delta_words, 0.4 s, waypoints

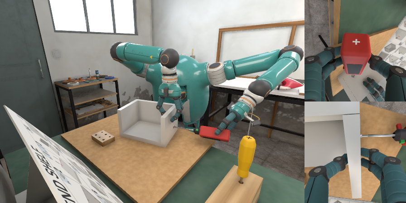R 64 276 610, 1 100 -1, 90 -1 -44, 14, tips 0 -17 145, 12 14 146, -12 14 146. L 248 325 551, -70 67 -24, -37 -64 -67, 35, tips 0 26 145, 12 -27 146, -12 -27 146. Base. Camera 391, -1 32 95, 100 3 0

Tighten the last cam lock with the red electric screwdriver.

R up 3 tipaway 0 open 18t500490500i500510500m500511500 L right 14 up 36 near 9 ccw 1 close 15t500469486i500526491m500527490 B500500500
